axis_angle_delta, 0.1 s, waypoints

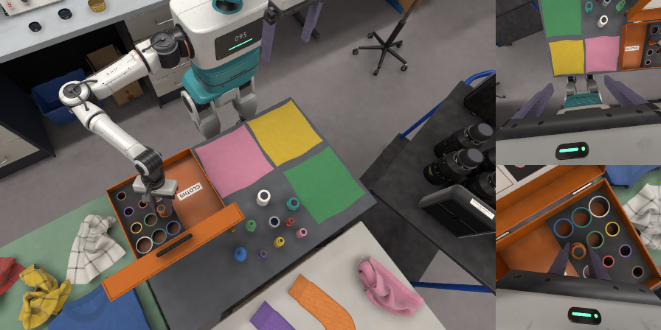R 437 -537 911, 25 -23 -94, -68 -74 0, 40. L 373 -9 1339, 0 0 -100, 0 -100 0, 128. Base. Camera 758 -439 1849, -29 26 -92, 58 81 5

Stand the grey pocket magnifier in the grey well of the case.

right position: 0.0 0.0 0.5; rotation: -0.17 -0.99 0.01 0.3
left position: 0.0 0.0 0.0
base: 0.0 0.0 0.0
